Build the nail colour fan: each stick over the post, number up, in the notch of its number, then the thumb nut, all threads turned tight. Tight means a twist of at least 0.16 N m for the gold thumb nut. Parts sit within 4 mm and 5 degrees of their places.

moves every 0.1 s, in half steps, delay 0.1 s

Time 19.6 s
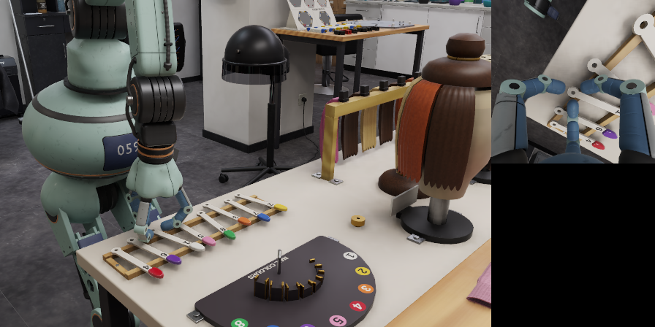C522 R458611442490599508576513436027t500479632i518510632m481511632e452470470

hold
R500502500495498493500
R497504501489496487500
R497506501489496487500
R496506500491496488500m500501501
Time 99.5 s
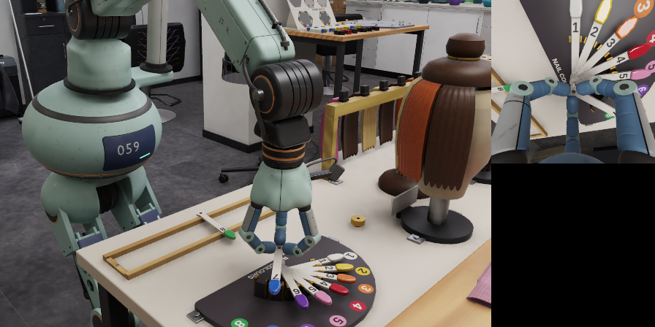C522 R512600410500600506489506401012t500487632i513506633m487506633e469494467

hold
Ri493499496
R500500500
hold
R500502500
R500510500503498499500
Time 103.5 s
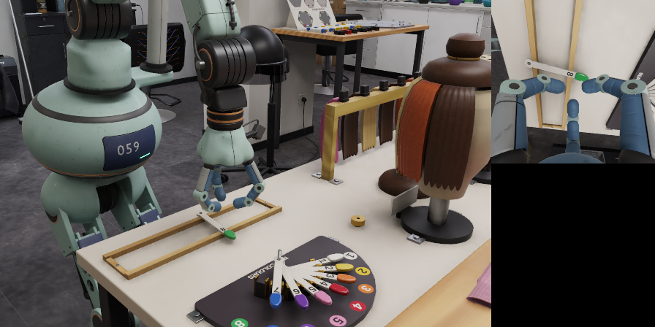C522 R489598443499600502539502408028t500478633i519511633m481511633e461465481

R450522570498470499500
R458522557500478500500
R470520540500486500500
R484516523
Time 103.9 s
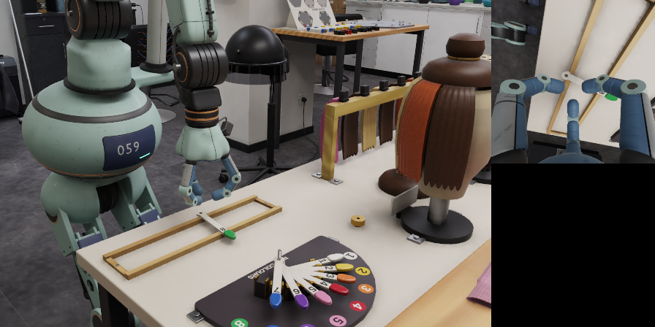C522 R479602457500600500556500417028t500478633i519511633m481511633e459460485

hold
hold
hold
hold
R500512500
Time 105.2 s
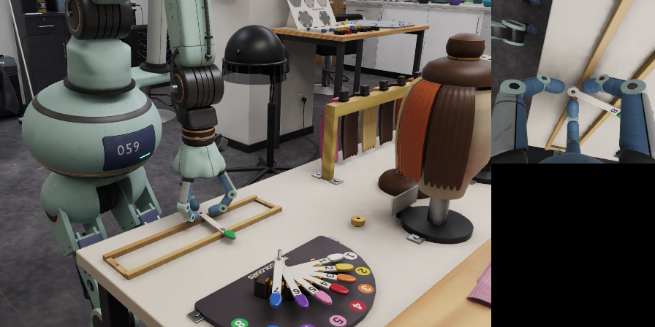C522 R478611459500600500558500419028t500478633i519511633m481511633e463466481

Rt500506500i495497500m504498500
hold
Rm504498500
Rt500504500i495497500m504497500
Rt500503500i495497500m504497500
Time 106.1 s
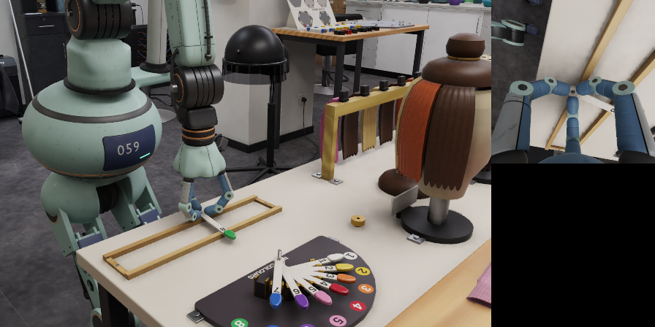C522 R478611459500600500558500419012t500487633i512507634m487507634e463466481

hold
Rm506498496
Rt500502499
hold
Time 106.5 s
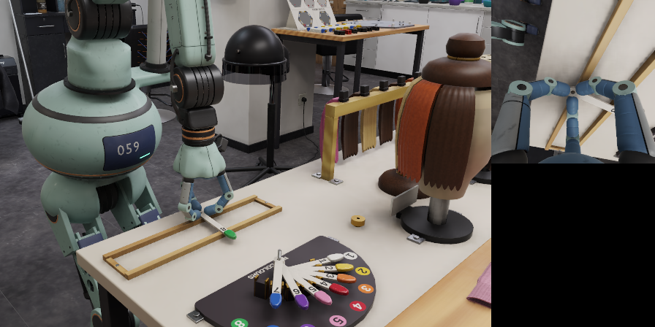C522 R478611459500600500558500419012t500487632i512506633m486506633e463466481

Ri494499497
hold
hold
R500494500
R500486500
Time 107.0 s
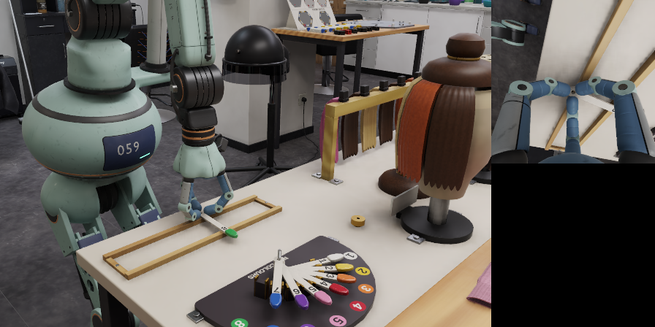C522 R478611459500600500558500419011t500487632i512505633m487506633e463466481

R500480500
R500478500
R500478500
R500480500
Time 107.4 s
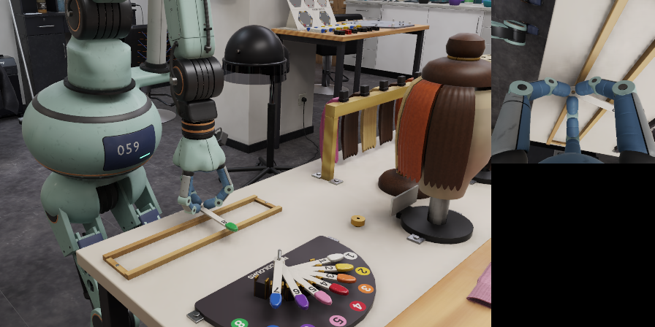C522 R478607459500600500558500419011t500487632i512505633m487507633e461463483

R500488500
Ri494500496
Rt500501500
R500500500
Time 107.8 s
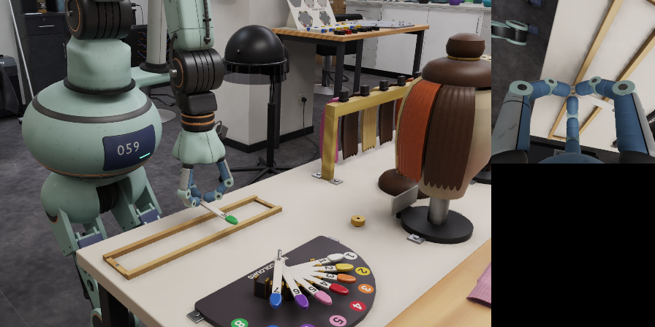C522 R478604459500600500558500419011t500487632i512506633m487507633e460461484

R501498498
R505486491500504500500
R514474480500512500500
R528466460500526500500
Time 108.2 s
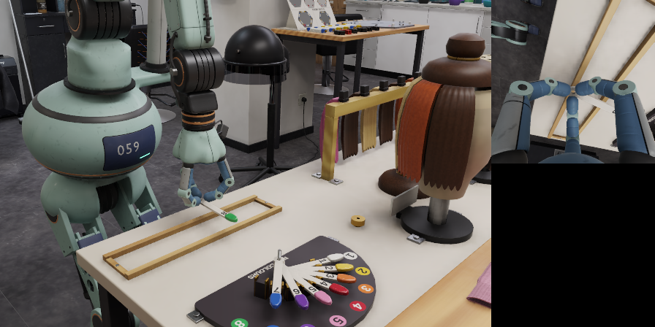C522 R479603458500600500557500418011t500487632i512506632m487507633e460460485

R541460441502540501500
R553464424502552501500m507499496
R560474417502560501500
R562482413502562501500i493500497
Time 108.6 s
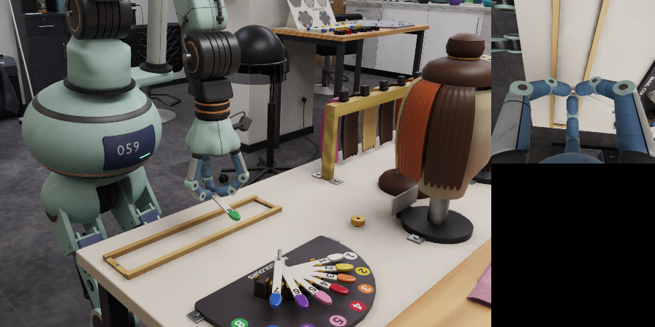C522 R487595446500600501533501405011t500487632i512506632m487507633e459460484

R561488415500562500500
R562496413500562500500
R561502415500560500500
R559508418501554498500
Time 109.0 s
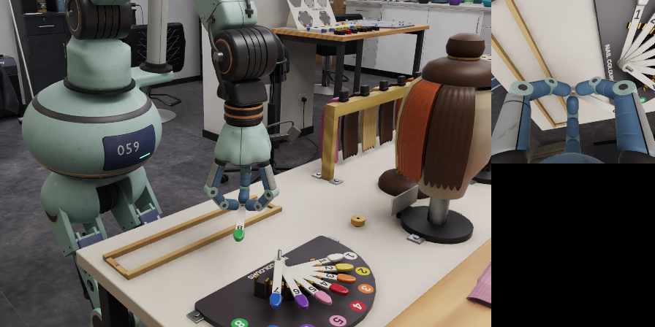C522 R500592428500600502486502401011t500487632i512506633m487507633e463471477

R555512425499546497500
R540512442498530499500
R526512464498516499500
R513506482
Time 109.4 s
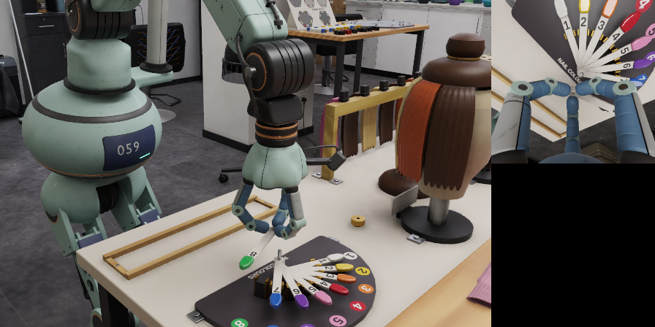C522 R510594413501600503456503410011t500487632i512506633m487507633e468486470

R503502495
Rt500499500
R500500500
R500502500t500501499i495498497m505498497
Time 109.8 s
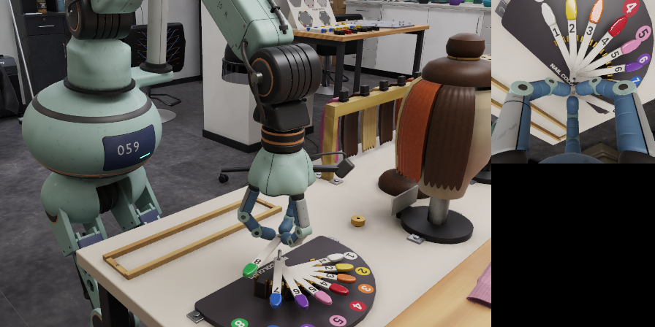C522 R513595410501600503452503412011t500487632i512506633m487507633e468488469

R500514500
R502526501
R502522501
R500512500
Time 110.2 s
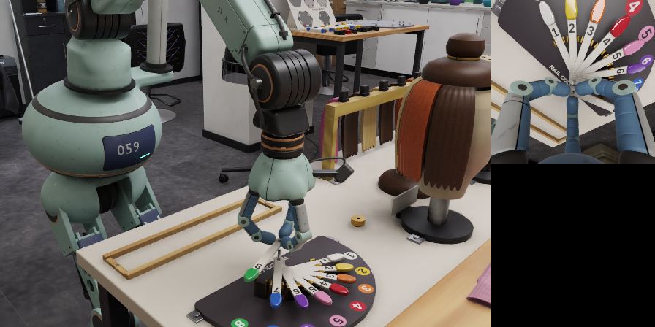C522 R513597410501600503452503412011t500487632i512505633m487507633e469490468

R500506500
R500506500
R500504500
R500504500t500502499
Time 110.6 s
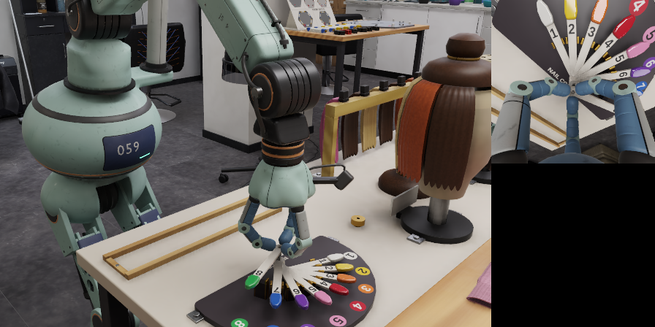C522 R513600410502600503452503412011t500487632i512505633m487507633e469491468

hold
hold
hold
R500508500504504498500
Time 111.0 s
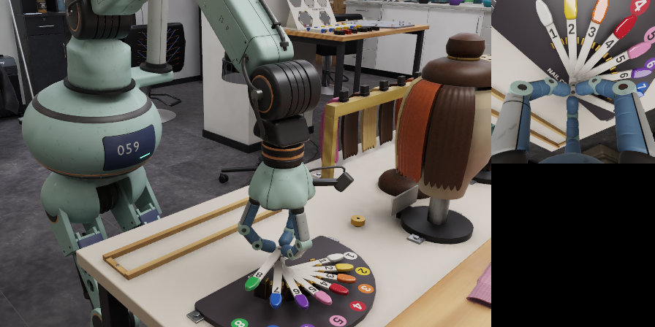C522 R513601410502600503452503412011t500487632i512505633m487507633e469492468

R498516499506506497500
R498518499506504497500
R500514500503502499500
R500508500
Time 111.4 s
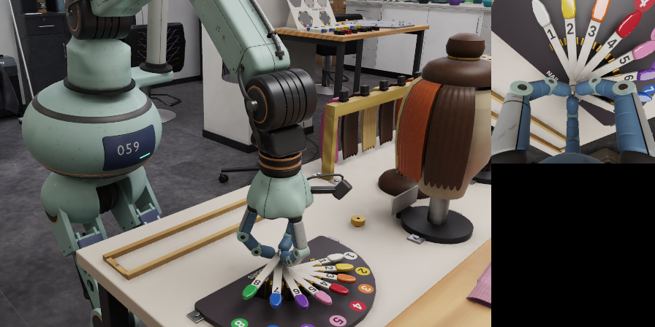C522 R513604410503600506450507414011t500487632i512505633m487507633e469494466

hold
Ri494499497
hold
Rt500501499i496499498m504498498
Ri499500499m501499499
Rt500499500i501501500m499501500
Rt500496500i503502500m497502500
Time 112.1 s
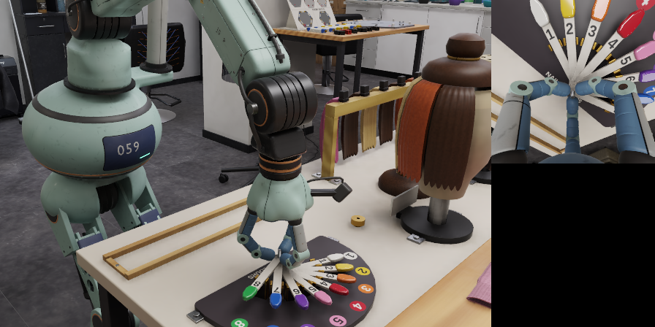C522 R513604410503600506449507414011t500487632i512505633m487506633e469495466

Rt500494500i505503500m495503500
Rt500492500i507504500m495504500
Ri505504500
hold
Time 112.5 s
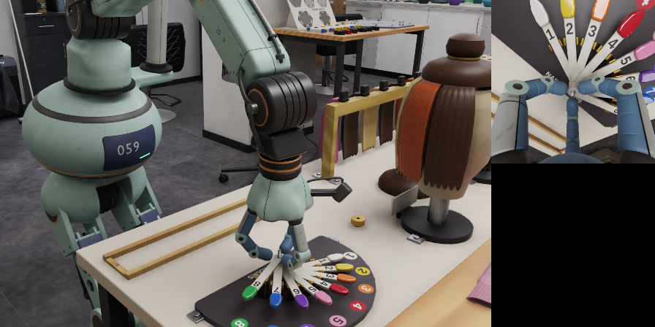C522 R513604410503600506449507414021t500481632i516508632m483509632e469495466

Rt500499501
hold
R500498500t500495500i505503500m495503500
R500484500t500494500
R503470502500496500500m495503500
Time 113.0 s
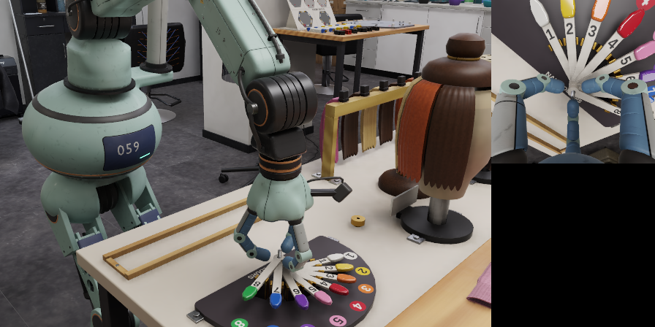C522 R513604410503600506449507414028t500478633i519511632m481511633e469495466

R518468520500478500500i502502500
R535474539500458500500
R544482548497442501500
R542490547497436501500
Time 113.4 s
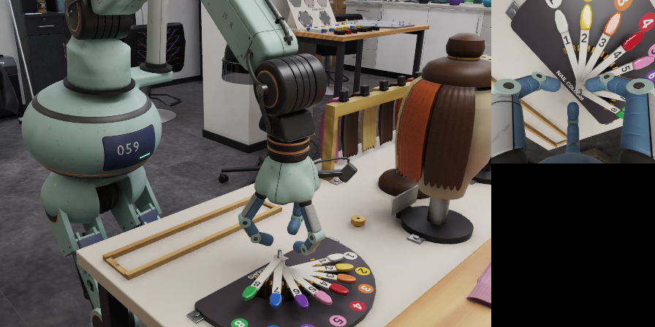C522 R515599413503600506459507409040t500472633i524514633m476514633e470491469

R539496544498434499500
R539496541498432499500
R536498542498434499500
R536498542500434500500
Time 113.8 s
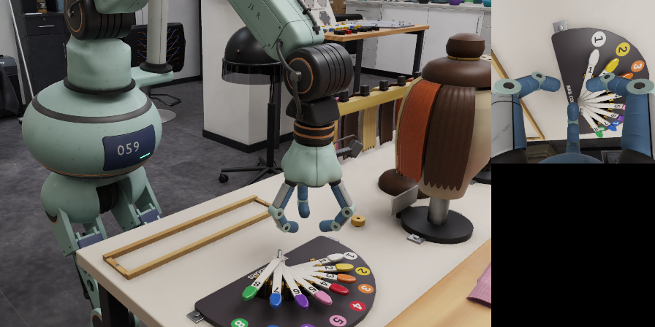C522 R524597423500600505506505400040t500472633i524514633m476514633e475488475

R537500540500434500500
R535502539498434499500
R534504541498432499500
R535502539499434497500
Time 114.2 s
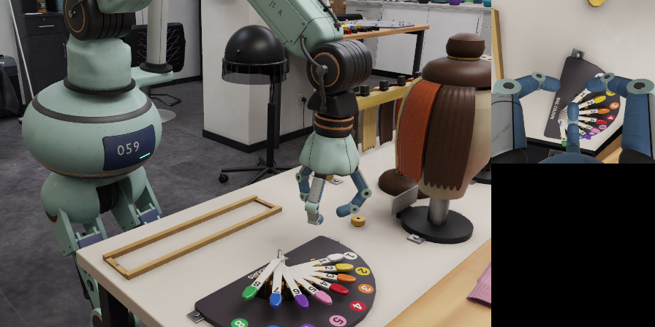C522 R532597431498600503553504415040t500472633i524514633m476514633e480488480

R535504539499436497500
R536506542499434497500
R536508542499434497500
R538510543499432497500
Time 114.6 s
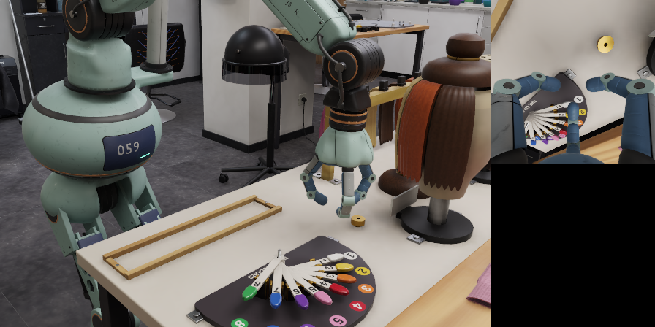C522 R541597441498600501590502456040t500472633i524514633m476514633e484488485

R539514544499434497500
R539518544501438498500
R534518538501454498500
R523518527501474498500
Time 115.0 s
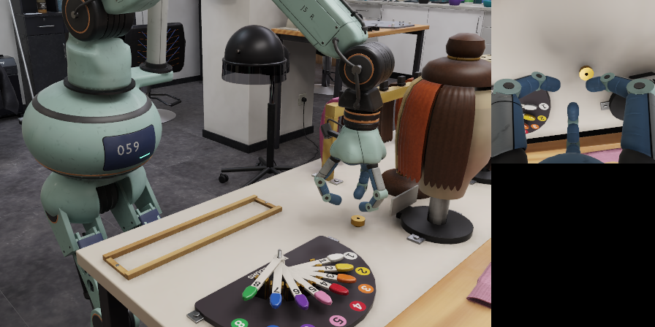C522 R549600450499600500600501505040t500472633i524514633m476514633e488490489

R511510513500490500500
R504504505500496500500
hold
hold
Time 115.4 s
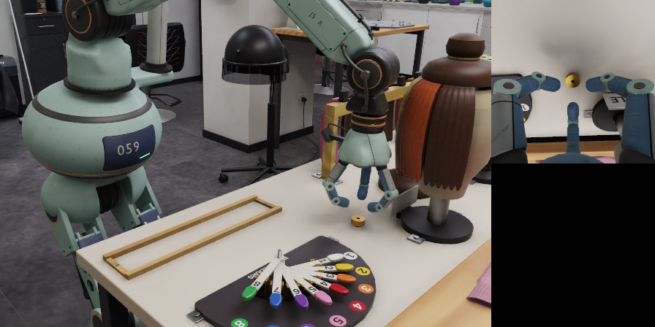C522 R552603454500600500598500517040t500472633i524514633m476514633e491492491

R498512499
R499526497
R499538497
R501540498
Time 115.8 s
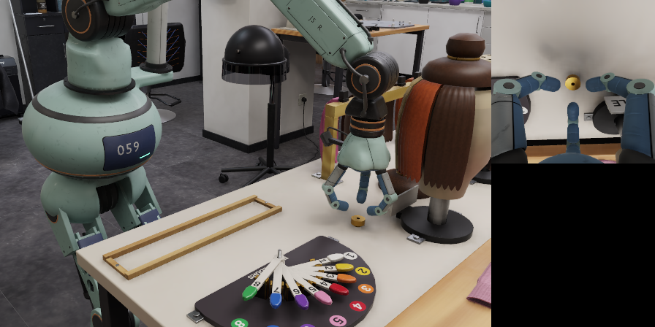C522 R552606454500600500598500517040t500472633i524514633m476514633e491494490

R500534500
R500522500
R498512499
hold
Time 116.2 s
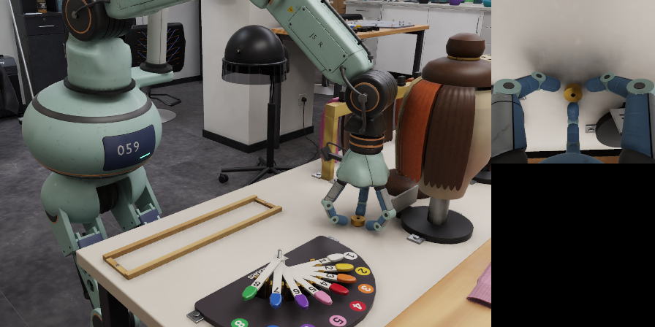C522 R552613454500600500598500517040t500472633i524514633m476514633e492499490

hold
Rt500507500i496497500m504497500
hold
Ri496497500m504497500
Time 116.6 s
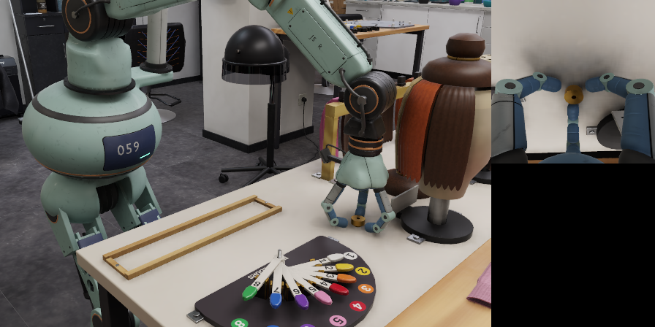C522 R552613454500600500599500517036t500475633i523513633m477513633e492499489

Rt500503500i496498500m505498500
Rt500502500i496498500m505498500
Rt500502500i496498500m505498500
Rt500503500i496498500m504497500
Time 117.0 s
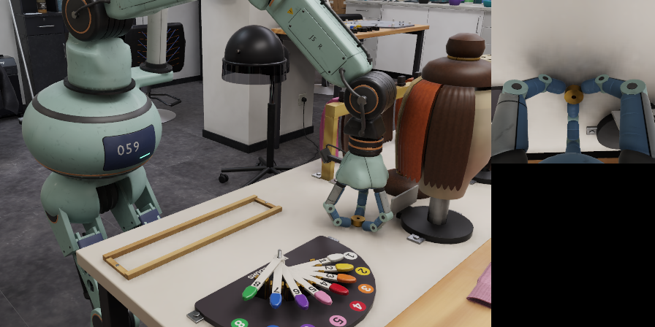C522 R552613454500600500599500517025t500480633i518510633m482510633e492499489

Rt500504500i496498500m502499500
Rt500499499i499500499
Rt500501498i496498497m504498497
Rt500503497i494496495m507496495
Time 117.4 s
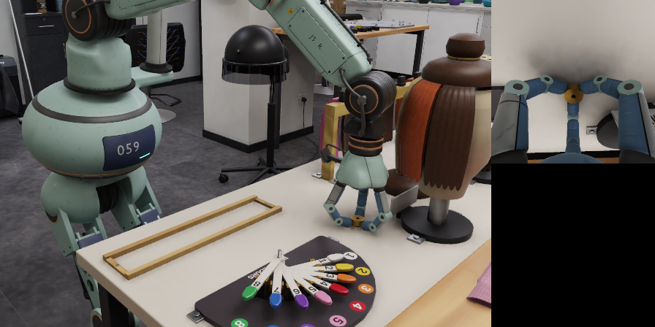C522 R552613454500600500599500517023t500481633i517510633m483509633e492499489

Ri494497497
Rm506498497
hold
hold
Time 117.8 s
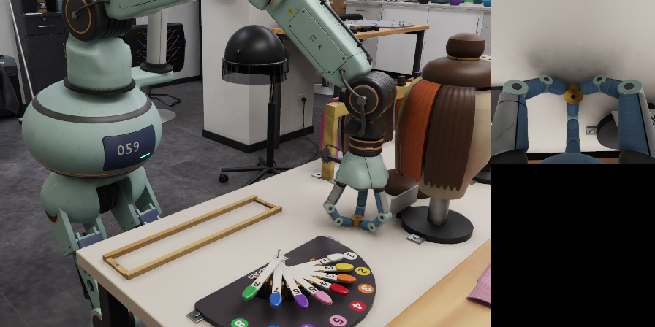C522 R552613454500600500599500517021t500481632i516509632m485508632e492499489

hold
R500498500
R500492500
R500484500
R500478500
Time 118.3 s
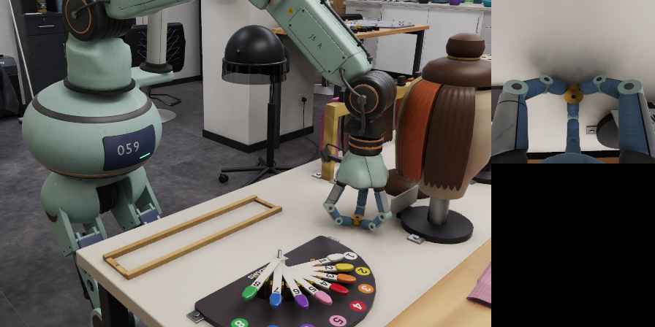C522 R552612454500600500599500517021t500481632i516509632m485509632e492499490

R500474500
R500474500
R500478500
R500488500
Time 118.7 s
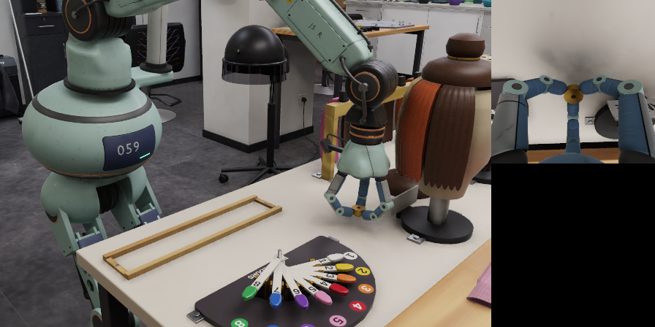C522 R552607454500600500599500517021t500481632i516509632m485509632e491495490

R500494500
hold
hold
R496488495500494500500
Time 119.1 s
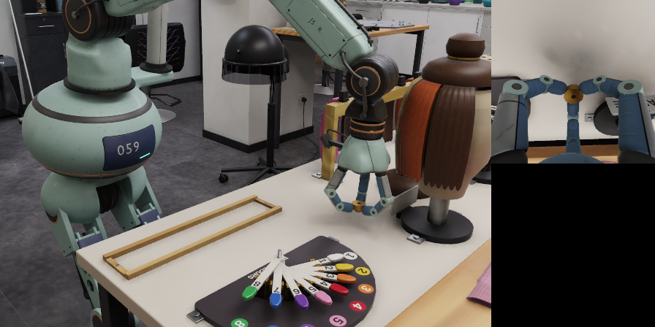C522 R552606454500600500599500517021t500481632i516509632m485509632e491494490

R487472486500484500500
R475460472500466500500
R463458460500448500500
R456462452500440500500t500502499i494497496m505498497
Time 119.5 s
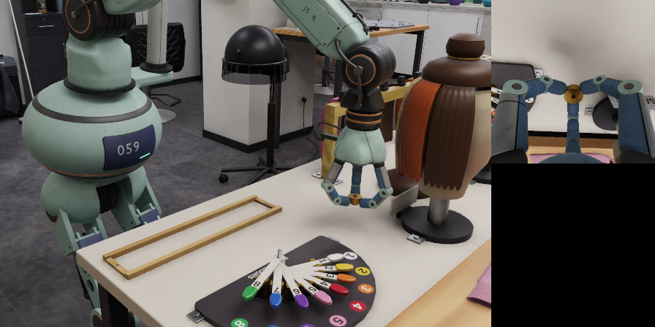C522 R549600450500600500595500530021t500481632i516509632m485509632e488490489

R454468448500436500500
R454476448500434500500
R454482448500434500500
R453488450500436500500
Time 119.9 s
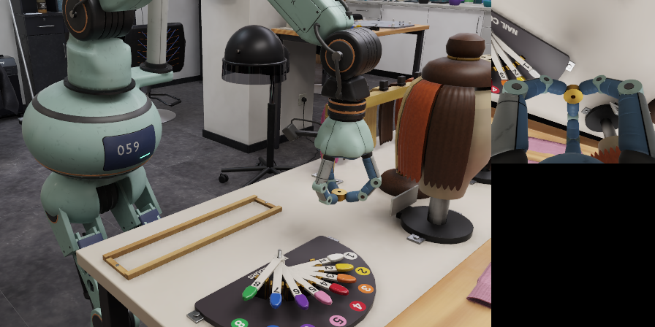C522 R539593438500600500567500574021t500481632i516509632m485509632e482484485

R454490448500434500500
R456492449499434502500
R454496448499434502500
R450500446500436500500
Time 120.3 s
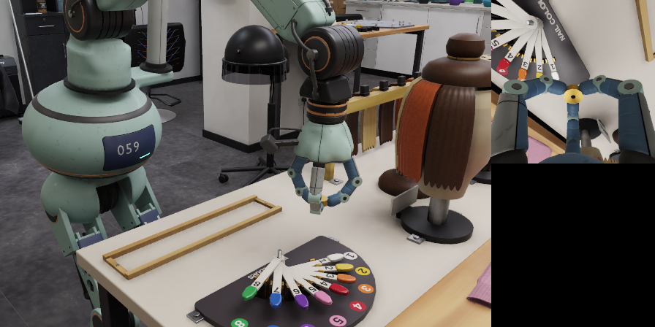C522 R529591427500600500524500597021t500481632i516509632m485509632e477483480

R449502445500436500500
R450506443500438500500
R450508443500442500500
R461512456498460499500
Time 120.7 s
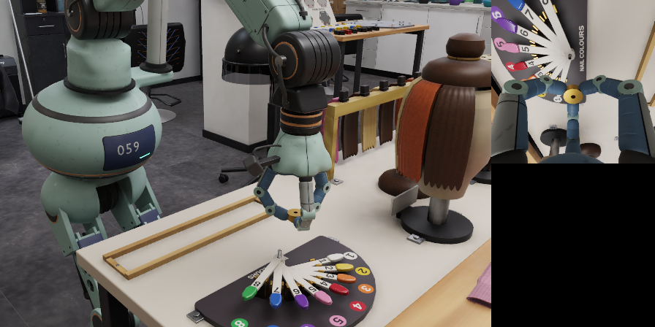C522 R517592415500600500478500598021t500481632i516509632m485509632e471484473

R473512471498480499500
R487506486500492500500
hold
hold
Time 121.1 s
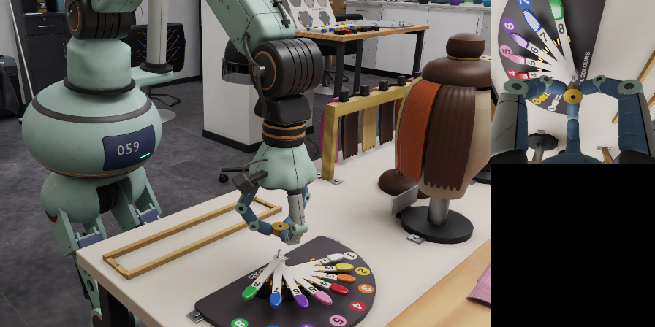C522 R512594410500600500464500593021t500481632i516509632m485509632e468487470

R499510502500492500500
R500520500500484500500
R500526500500486500500
R500526500500490500500
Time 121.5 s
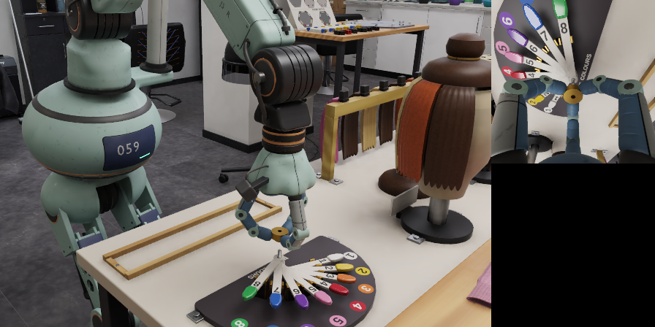C522 R512596410500600500457500590021t500481632i516509632m485509632e469488469

R499518502
R500510500
R500508500
R500508500
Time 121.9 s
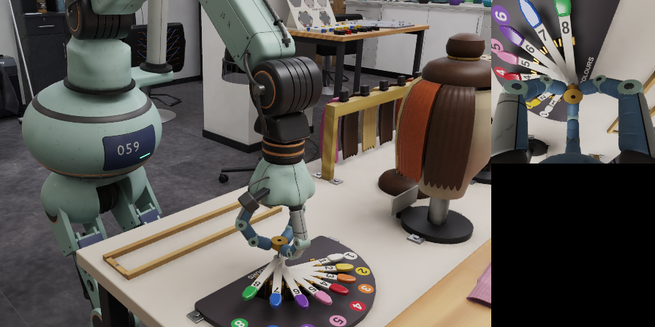C522 R512600410500600500454500589021t500481632i516509632m485509632e469491468

R500506500
R500508500
R500508500
R500508500
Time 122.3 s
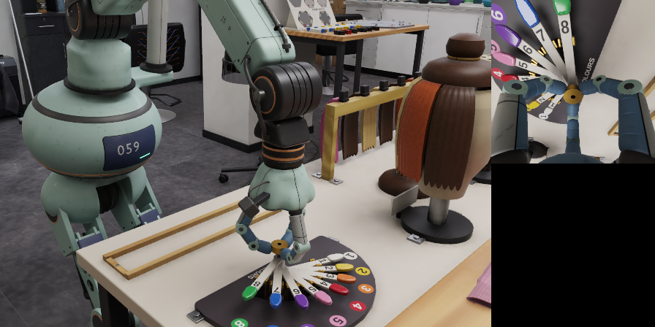C522 R512601410500600500454500589021t500481632i516509632m485509632e470492468

R500506500
R500504500
hold
hold
R498502499500510500500
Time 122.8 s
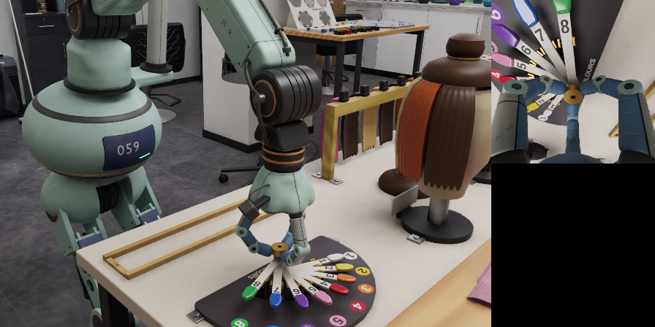C522 R513603410500600500454500589021t500481632i516509632m484509632e470492468

R498502499500526500500
R500502500500548500500
R500502500500568500500
R500500500500584500500
